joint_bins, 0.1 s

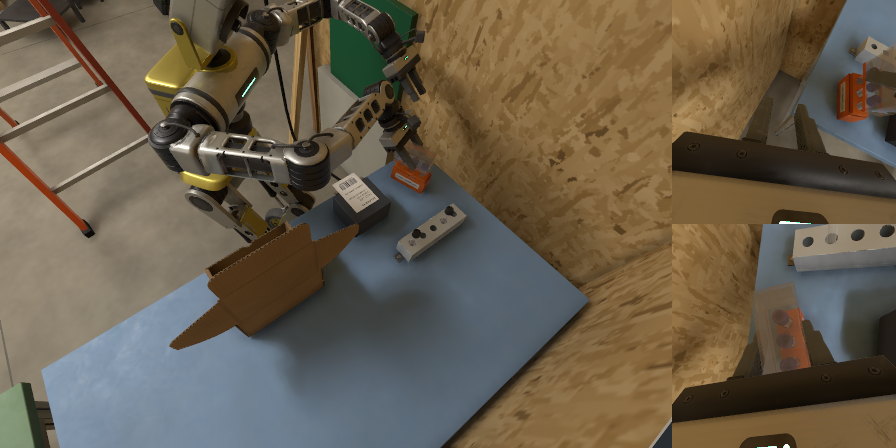R joints 94 0 -96 79 -125 83 105, 556 54 964, 63 -9 -77, -32 -93 -16, 44. L joints 68 73 -62 119 -114 57 29, 513 266 1006, 69 -24 -68, -34 -94 0, 29. Torso joints 380. Base. Camera 533 -597 1656, -16 48 -86, 95 30 -1

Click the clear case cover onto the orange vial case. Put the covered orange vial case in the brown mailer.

125 128 126 128 125 126 131 78 128 128 128 128 128 128 128 67 128 128 128 128
